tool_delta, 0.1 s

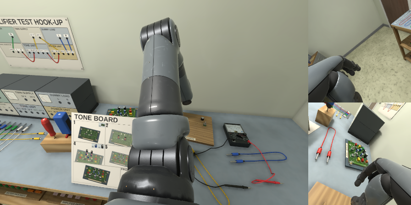R 31 513 626, -5 100 1, -91 -5 42, 11, tips 17 27 123, 25 65 125, 6 44 75, -13 40 67. L -532 224 -267, 0 100 0, 99 0 -12, 96, tips 17 13 122, 29 -106 123, 6 -107 125, -18 -107 121. Base. Head -83 35. Camera 608, 0 58 81, 100 0 0

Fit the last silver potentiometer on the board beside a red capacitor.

R482449499500500504501t500500500m500500499r500500500 L500500500 B500500500 E501500
